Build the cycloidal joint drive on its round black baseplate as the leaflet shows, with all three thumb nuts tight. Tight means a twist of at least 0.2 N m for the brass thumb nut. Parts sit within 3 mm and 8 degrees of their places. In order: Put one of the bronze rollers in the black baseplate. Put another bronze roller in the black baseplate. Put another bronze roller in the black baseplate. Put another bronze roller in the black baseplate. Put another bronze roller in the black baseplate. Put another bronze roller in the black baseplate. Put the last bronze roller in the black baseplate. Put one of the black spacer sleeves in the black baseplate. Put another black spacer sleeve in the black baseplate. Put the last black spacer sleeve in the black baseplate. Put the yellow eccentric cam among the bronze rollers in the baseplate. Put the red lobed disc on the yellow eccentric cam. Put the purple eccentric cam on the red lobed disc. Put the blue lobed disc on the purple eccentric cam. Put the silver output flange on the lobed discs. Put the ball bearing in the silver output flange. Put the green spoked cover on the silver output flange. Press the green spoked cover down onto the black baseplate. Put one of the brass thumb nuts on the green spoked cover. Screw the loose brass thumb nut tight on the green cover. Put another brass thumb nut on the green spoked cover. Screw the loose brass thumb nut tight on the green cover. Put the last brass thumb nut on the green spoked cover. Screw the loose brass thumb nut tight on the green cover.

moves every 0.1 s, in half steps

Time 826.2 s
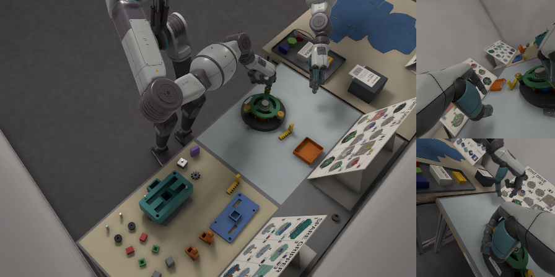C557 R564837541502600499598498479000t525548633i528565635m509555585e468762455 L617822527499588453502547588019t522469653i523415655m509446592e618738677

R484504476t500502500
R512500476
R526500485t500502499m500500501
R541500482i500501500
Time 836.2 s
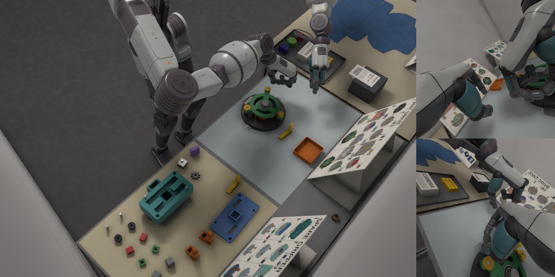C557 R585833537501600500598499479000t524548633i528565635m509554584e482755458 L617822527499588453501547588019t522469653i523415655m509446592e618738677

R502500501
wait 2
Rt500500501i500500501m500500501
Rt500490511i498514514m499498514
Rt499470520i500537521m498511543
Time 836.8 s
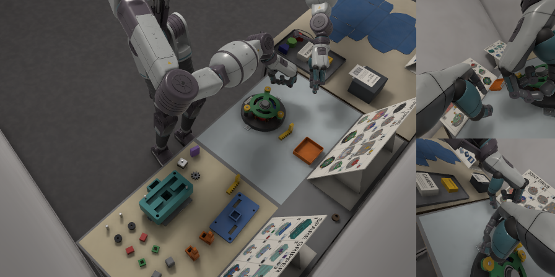C557 R585833537501600500598499479000t524546636i527569640m509553589e482755458 L617822527499588453501547588019t522469653i523415655m509446592e618738677

Rt498452518i505556515m499545562
Rt496452507i506544504m501573550
Rt500471500i506521498m502563523
Rt500486498i503508498
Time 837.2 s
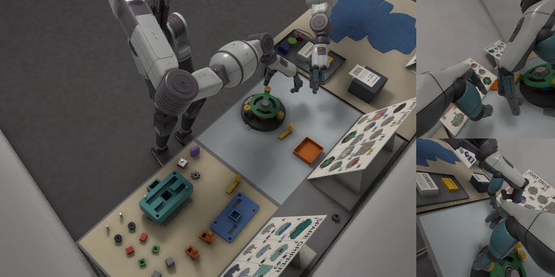C557 R585833537501600500598499479109t522492653i532625655m508619655e482755458 L617822527499588453501547588019t522469653i523415655m509446592e618738677

Rt500494499i502505499m501511500
hold
hold
R500494500500494500500t500505501i500499500m500499499 L502486501500498500500
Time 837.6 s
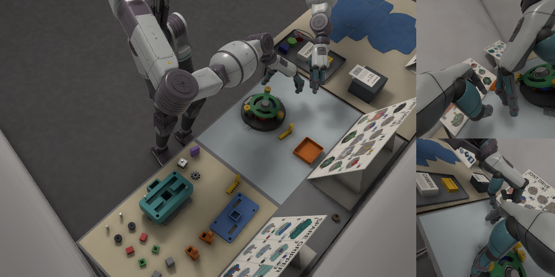C557 R585833537501600500598499479119t522486652i534629654m509630655e482755458 L617822527499588453501547588019t522469653i523415655m509446592e618738677

R498488499500486500500t500508501i500496500m500496499 L503472503498496499500
R498484499500482500500t500511501i500494500m500493500 L507454504497494497500
R497488500500482500500t500510500i500494499m500491500 L512448510498494496500
R497488500500480500500t500510500i500494498m500489500 L530440520497490495500
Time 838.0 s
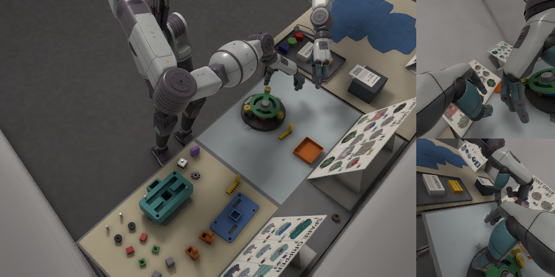C557 R585830537501600499599499490102t522498653i534619655m509623654e480751457 L619814528502587451499549587019t522469653i523415655m509446592e618729678

R496486499500478500500t499510500i500493499m500489500e490468487 L545440530494488495500
R494486498501474498500t499511500i500492500m500489500e489462485 L563452540494488495500
R493486499503470500500t500511500i500490500m500489500e486460486 L572466545495488493500
R494488498502470501500t500511500i500490500m500489500 L566480540497490495500
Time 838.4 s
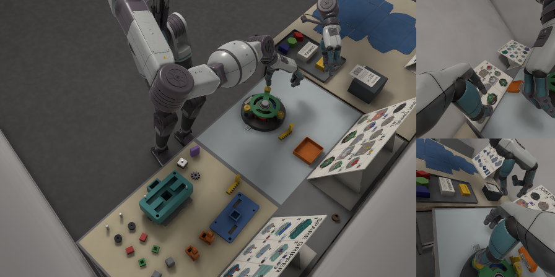C557 R584828537501600500600499509077t521512653i534609655m509608654e478744454 L631804535510585449493552585019t522469653i523415655m509446592e613726688

R494488495500474500500t500510500i500489500m500489500 L554490532495492496500
R493492496502476501500t500509500i500489500m500490500 L545498527497492497500
R493494496502478501500t500508500i500489500m500490500 L539500525497494497500
R493492496500480500500t500508500i500489500m500489500 L533496520497494497500
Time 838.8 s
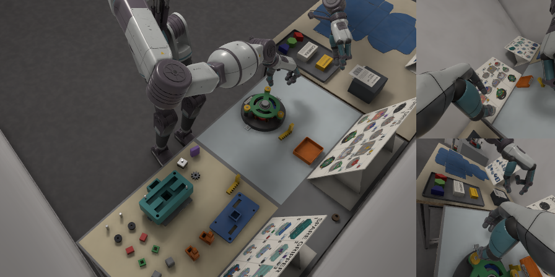C557 R583826536501600500596499527051t521523653i534595655m509595654e477737452 L641802541515584447490554583019t522469653i523415655m509446592e610729694

R491496498500480500500t500508500i500490500m500490500 L524502518497496497500
R488496498502476501500t500501500i500499500m500499500e501458496 L518500510
R487496497502470501500i500499500m500500501e503446497 Le497502503
R485494496502466501500t500501500i500497500m500498500e506440500 L504502501500500500500e501496498
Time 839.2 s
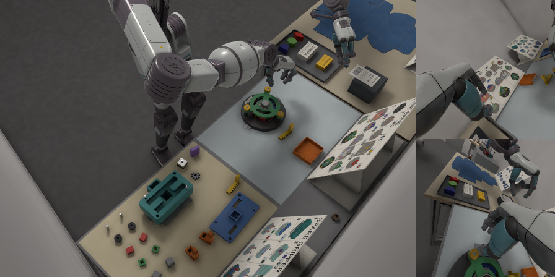C557 R581825536501600500591499541039t521528653i534588655m509588654e477730451 L644802543517583447489555583019t522469653i523415655m509446592e608732697

R485496496502466501500t500501500i500499500m500499500e509440502
R484496494500466500500t501506499i500498500m500497499e512442505
R484500494502466501500t500502500i500499500m500498500e509456505 L499502502
R484502494502466501500t500502500m500499500e502480501
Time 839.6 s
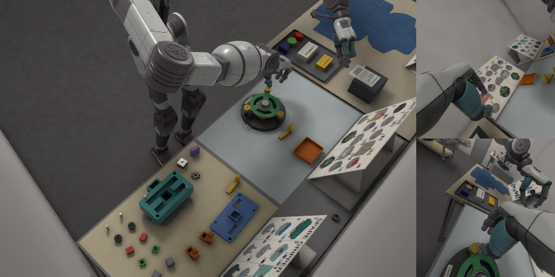C557 R577824535501600500576499564033t522531653i534585655m509585654e478719452 L645802543517583447489555583019t522469653i523415655m509446592e609731696

R485502493502466501500t500499500e493510496
R485506496502466501500t500501500e486536491
R487504497502468501500t499500500
R490506497500468500500t500500501
